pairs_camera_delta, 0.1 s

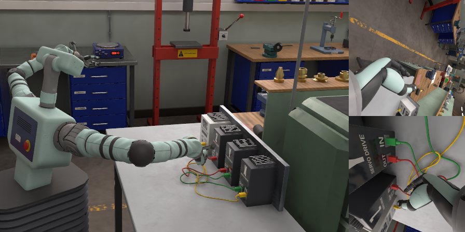R 142 163 1844, 42 -29 86, -9 93 36, 14, tips 13 21 105, 13 58 106, 5 37 62. L -429 -313 2360, 99 -12 -5, -12 -70 -71, 13, tips 13 -21 104, 13 -58 105, 5 -36 62. Base. Camera 914, 4 -93 -36

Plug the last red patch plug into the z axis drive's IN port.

R: position x=-23 y=-37 z=-22 rotation rx=+0.1 ry=-0.4 rz=+0.0 grip=-1 thumb thumb_x=+0 thumb_y=+0 thumb_z=+0 index index_x=+0 index_y=-1 index_z=+0 middle middle_x=+0 middle_y=+0 middle_z=-1 | L: position x=+0 y=+0 z=+1 grip=-1 thumb thumb_x=+0 thumb_y=+0 thumb_z=+0 index index_x=+0 index_y=+0 index_z=+0 middle middle_x=+0 middle_y=+0 middle_z=+0 | base forward=+0 left=+0 turn_left=+0.0
